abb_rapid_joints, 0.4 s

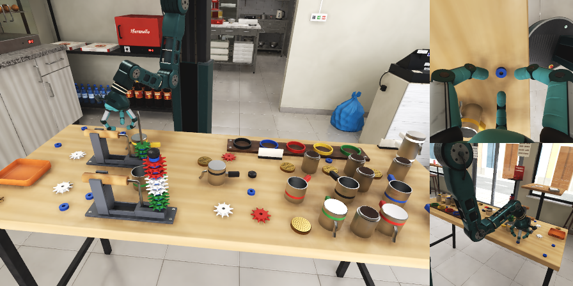R joints 8 11 108 -14 -81 -161, 483 -86 32, 0 -1 -100, -86 50 -1, 50, tips 0 -33 138, 29 17 138, -29 17 138. Torso joints 711. Base. Camera 1271 542 521, -83 -23 -51, -28 96 3
MoveAbsJ [8.1,10.8,107.9,-14.5,-80.9,-160.6], vmax, fine, tool0;
g_MoveTo 50.3;
Set_thumb [0.0,-33.4,137.9];
Set_index [29.1,16.8,137.9];
Set_middle [-28.9,16.7,137.9];
Set_torso [710.8];
Set_base [0.0,0.0,0.0];

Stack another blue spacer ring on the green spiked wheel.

MoveAbsJ [8.2,9.9,104.8,-14.2,-77.2,-159.4], vmax, fine, tool0;
g_MoveTo 39.5;
Set_thumb [0.0,-27.4,136.9];
Set_index [24.1,13.8,136.9];
Set_middle [-24.9,13.7,136.9];
